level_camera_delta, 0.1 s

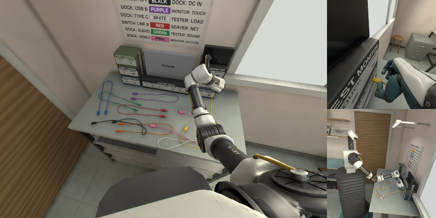R 310 550 585, 11 87 49, 97 0 -23, 13, tips 17 27 107, 18 67 108, 7 43 74, -10 40 66, -22 39 60. Base. Head -13 52. Camera 1490, 0 80 60, 100 0 0

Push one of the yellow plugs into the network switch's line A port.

R501509505500500500499t500500500i500500500m500500500r500500499l500500500 B500500500 E500500
